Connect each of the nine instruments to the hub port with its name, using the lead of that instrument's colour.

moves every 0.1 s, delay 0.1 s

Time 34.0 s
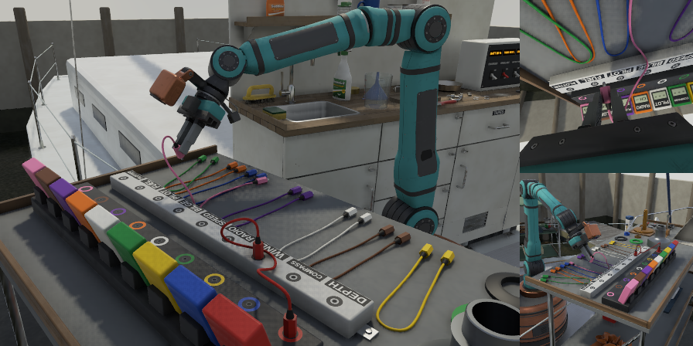C522 R453585485452574452570499429017

R457505486483501518500
R461513486486501514500
R466522487490501510500
R477526489495501506500
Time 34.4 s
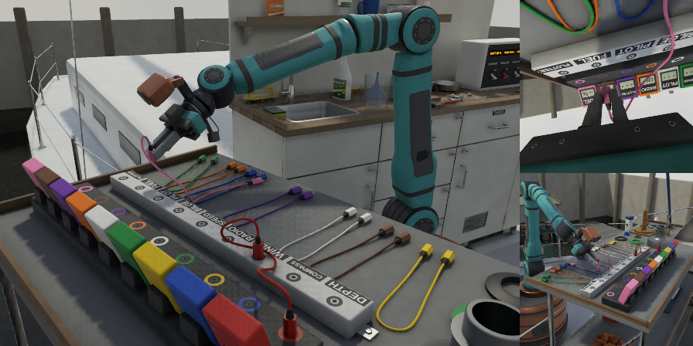C522 R438587480440553441570500429017

R487525492
R495516496499500502500
hold
hold
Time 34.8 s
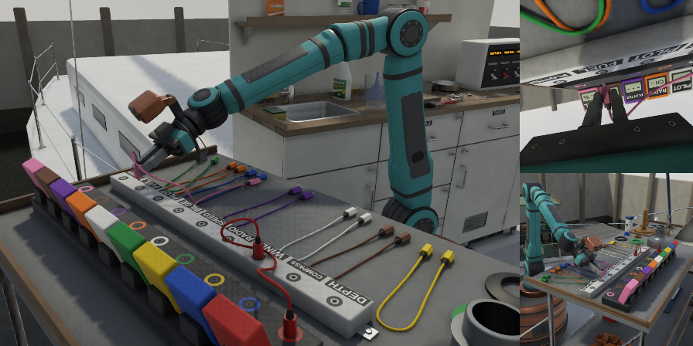C522 R432595477437548439570500428017

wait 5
R502498500
hold
hold
R502502501
R503507502499500501500
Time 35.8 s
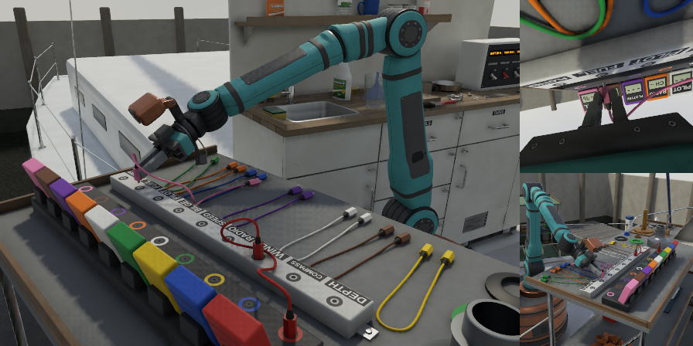C522 R432596477437547439570500428017

R503510502
R502511501
R501510500
R500511499
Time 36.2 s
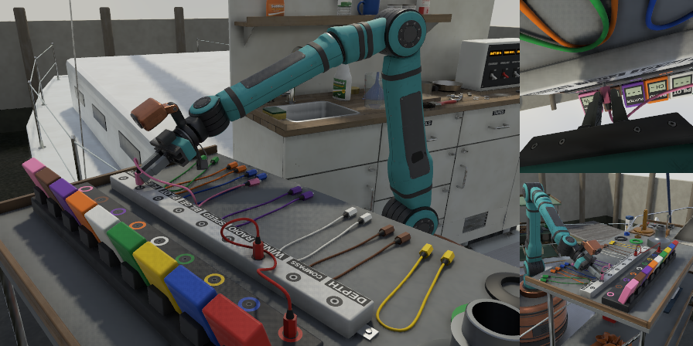C522 R432599477436546438570500428017

R500512499
R500515498
R500515498
R500513498
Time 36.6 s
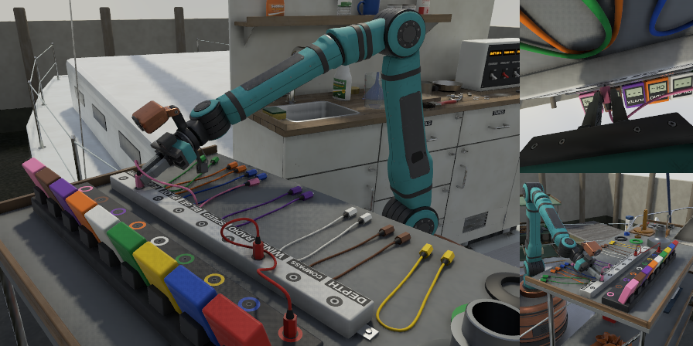C522 R432601477436544438570501428017

R501503499
R502498500
R502496500
hold
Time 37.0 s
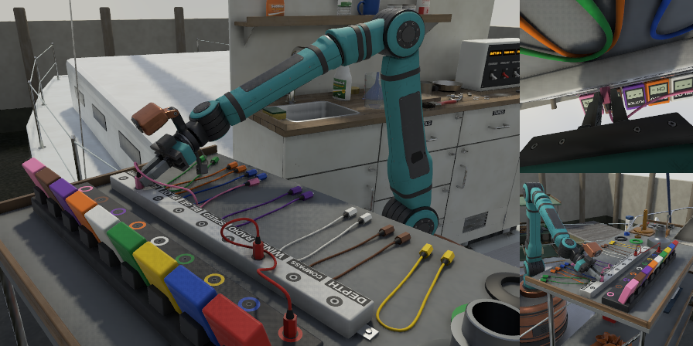C522 R432602477436546438570500428017

hold
hold
hold
R502496500500500500512
hold
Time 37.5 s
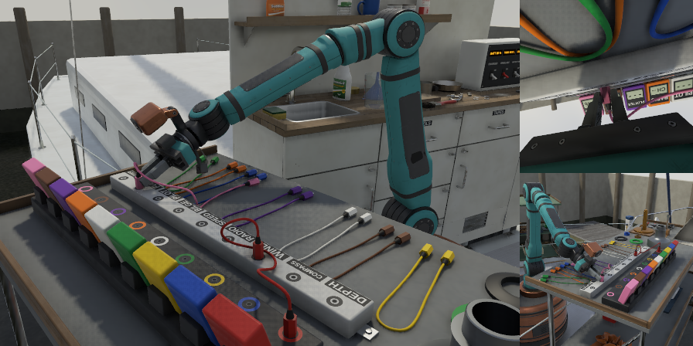C522 R432601477436546438570500428017

hold
hold
R504495504
R511488510
R521480518
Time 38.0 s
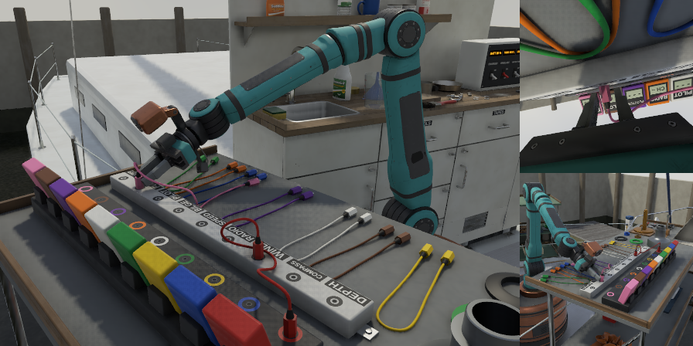C522 R432601477436547438570500428029

R532474524500500499500
R536475523503501496500
R534482517507502492500
R530491511512503488500
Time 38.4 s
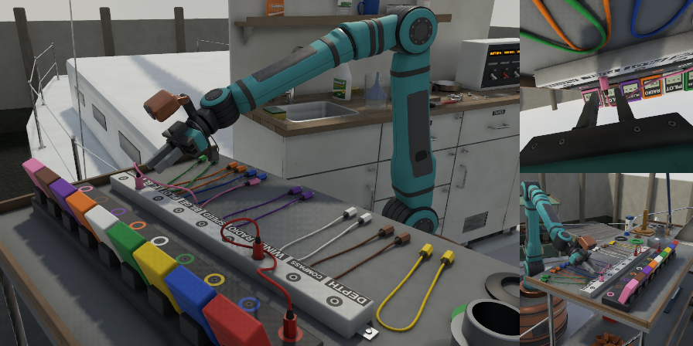C522 R440594484437547439570500428029

R527497507515504485500
R527498507516504484500
R527498508517505483500
R527499509518505482500
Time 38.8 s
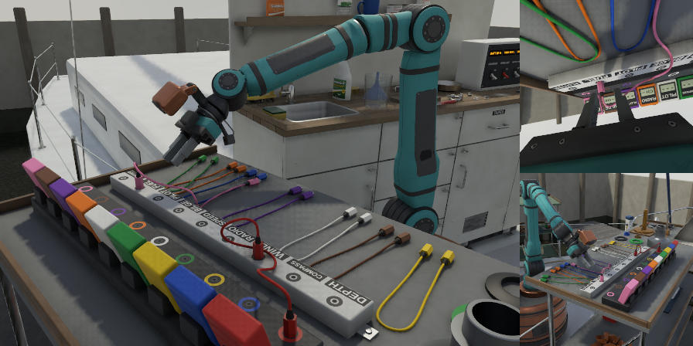C522 R450592486443564448567500426029

R528499508518505482500
R528499508518505482500
R528499508518505482500
R529499507518505481500
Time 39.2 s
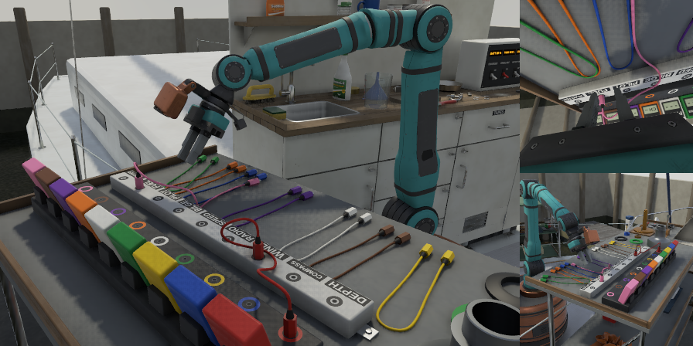C522 R458592489456583466563502423029

R529500507518505481500
R529500506518505481500
R529501507518504481500
R529500506517504481500
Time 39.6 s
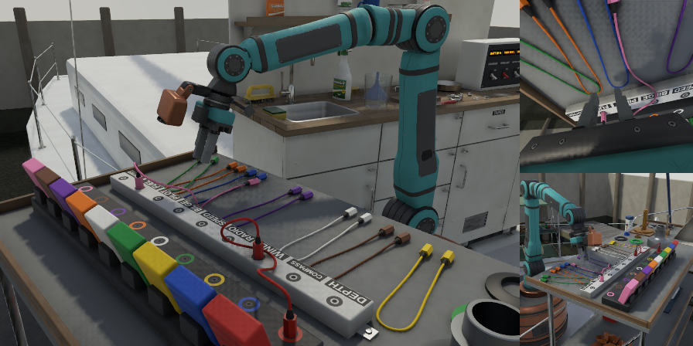C522 R467593491473595486559505420029

R529501506517504480500
R529502505517504480500
R529502505517503480500
R530503506517503480500
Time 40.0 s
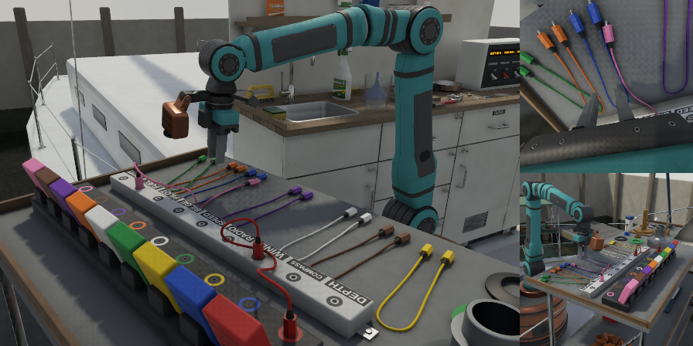C522 R476593493493600505557508418029

R530504505517503480500
R529504506517503480500
R526505505515502481500
R523506504513502483500
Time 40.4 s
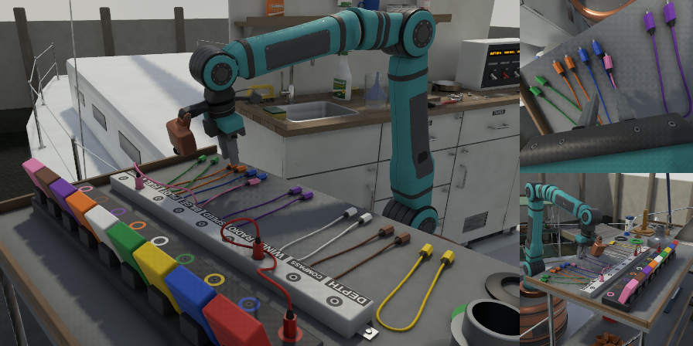C522 R485595495515596524556512418029

R520508504510501487500
R517510504507501491500
R513508503
hold
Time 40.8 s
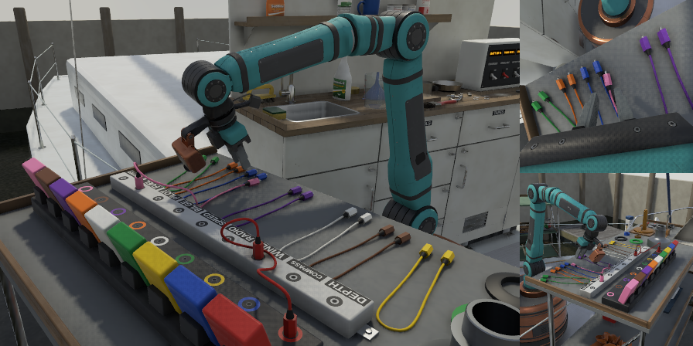C522 R491597496530588536556514419029

hold
hold
hold
R506510506
R511521512
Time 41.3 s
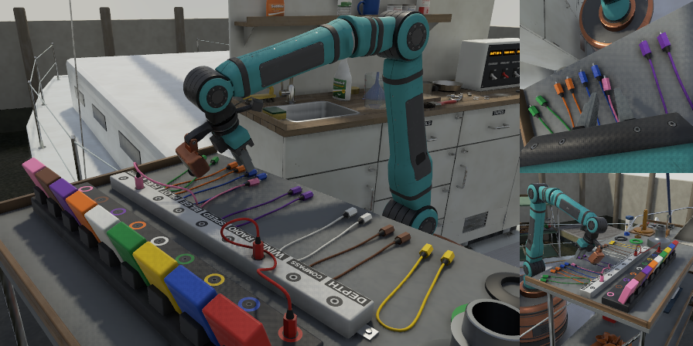C522 R493599497532587537557514419029

R513528515
R512526514
R509520510
R507513506
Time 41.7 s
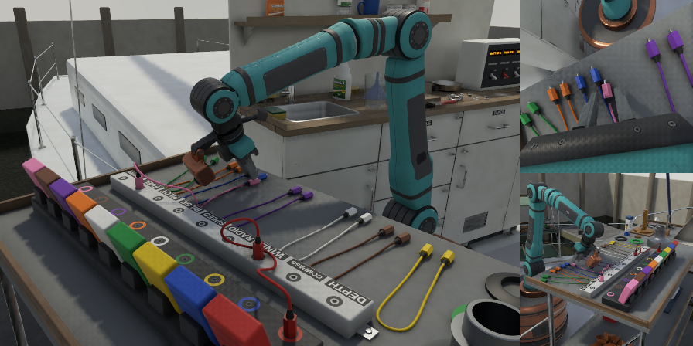C522 R496606500532587537557514419029

R505507502
R505503499500499500500
R506501496
R507500493
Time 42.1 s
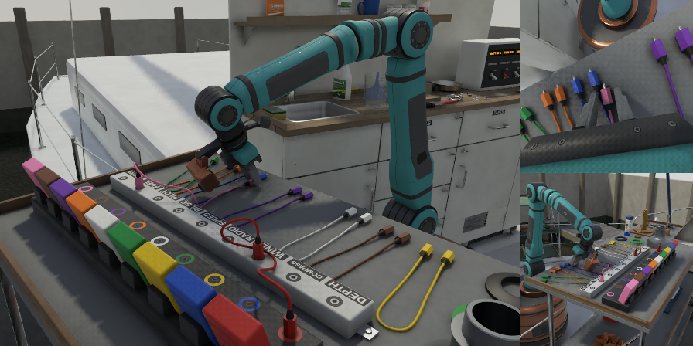C522 R498610502532587537557514419029

R507499492
R506499492
R504500494
R501501496
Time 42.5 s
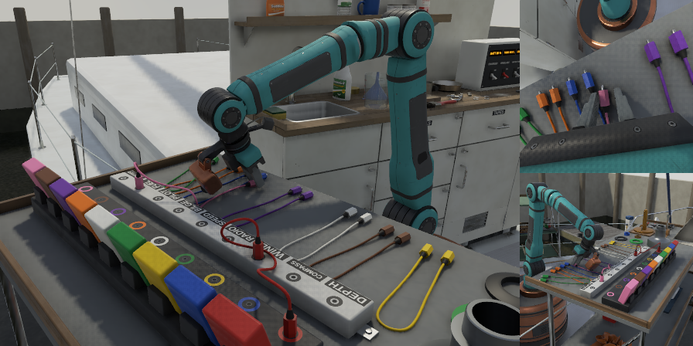C522 R500611499532587538557514419029

hold
hold
hold
R501499500499500500471
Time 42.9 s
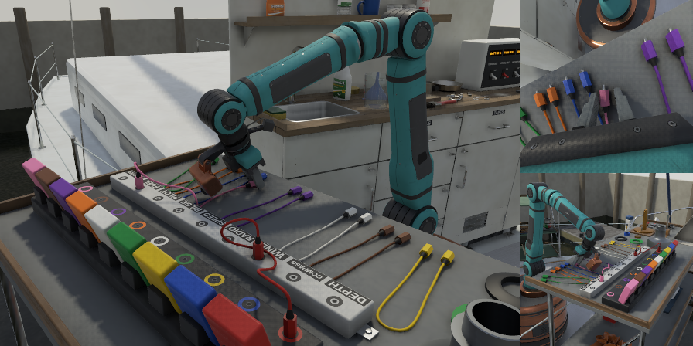C522 R500611498532587538557514419029

hold
hold
hold
hold
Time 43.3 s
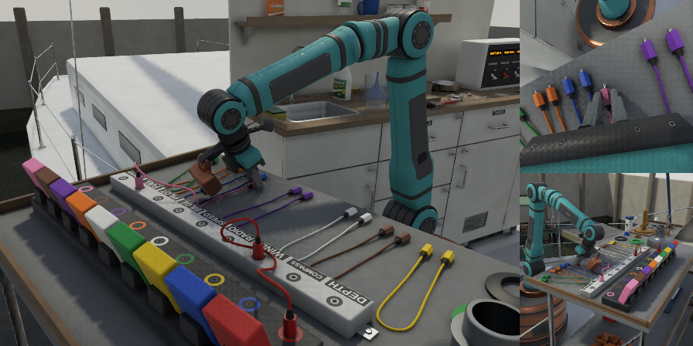C522 R500611498532587537557513419016

hold
R499488501
R496477501499500502500
R489466502496498506500
R483463503492497510500
R474463503488495514500
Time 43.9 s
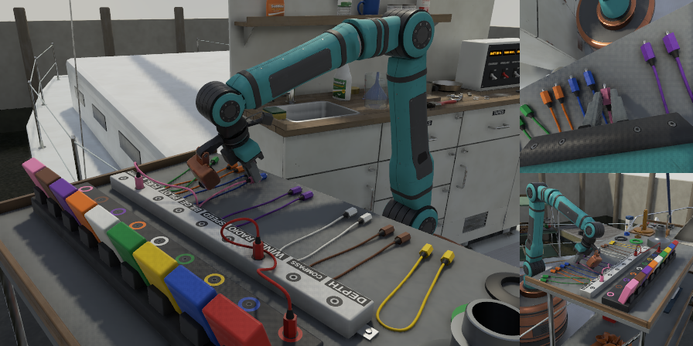C522 R498606498530588536557513419016

R468465503486494516500
R462469503484493517500
R460472503484493517500
R457475503483493517500
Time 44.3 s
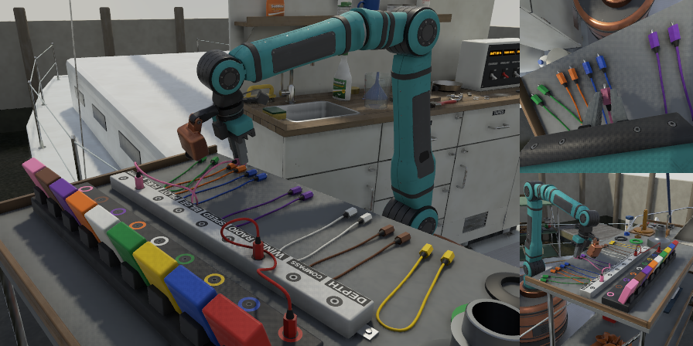C522 R488595499514596524560511421016

R456477503483493517500
R455480502482493517500
R455482502482492517500
R454483502482492517500
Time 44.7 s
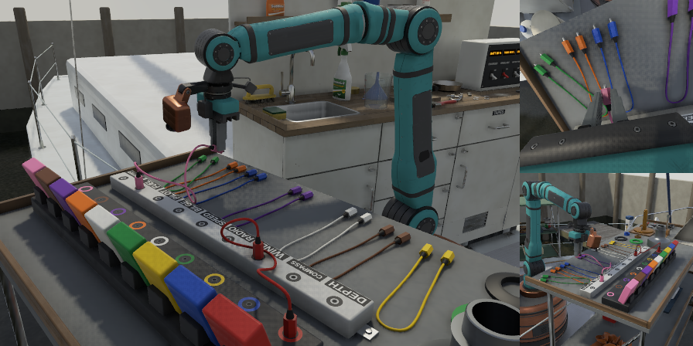C522 R474588500495600505565508424016

R453484501482492517500
R453485501482493516500
R453487500481493516500
R453488499481492515500
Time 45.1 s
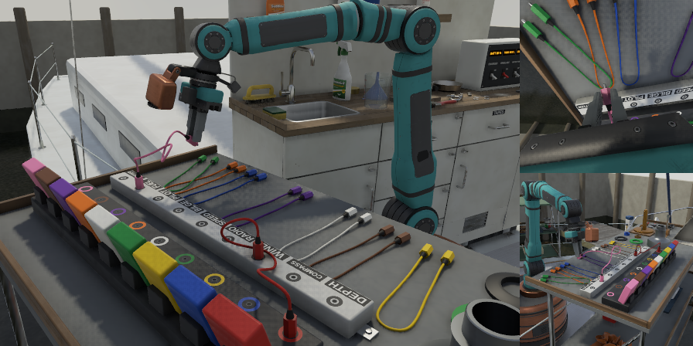C522 R459583500478596484570505429016

R452489498481492515500
R452490497481492514500
R452490495480492514500
R453491493480492514500
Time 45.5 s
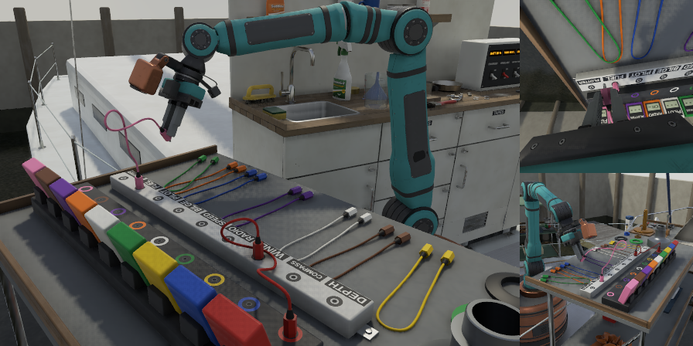C522 R443579499465586463576502435016

R453492491480492514500
R453494488480492514500
R452496484480492513500
R450501477481492512500
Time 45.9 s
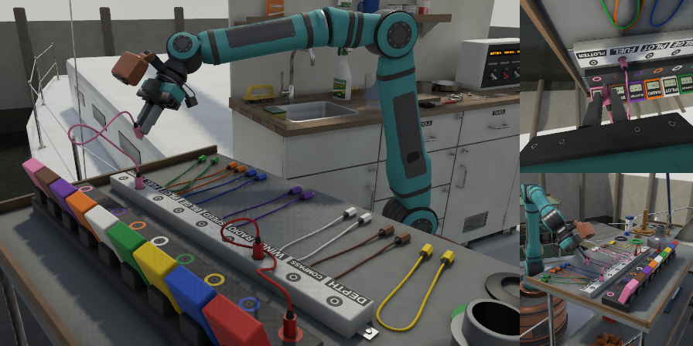C522 R427577496458570442581500442016

R448508471482493511500
R452521465486495509500
R460531463491497506500
R471538466495498503500
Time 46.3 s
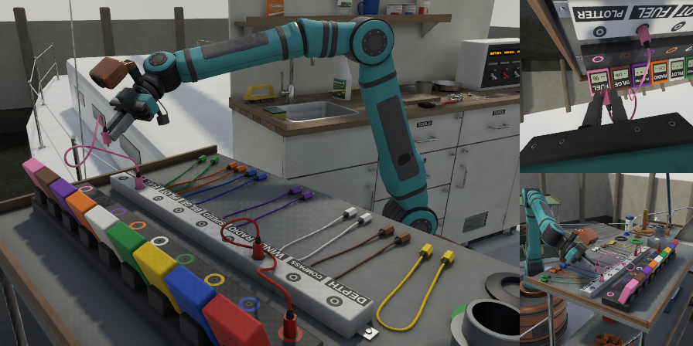C522 R411579488456551426586500449016

R481539473
R488534481
R493527487
R497517493
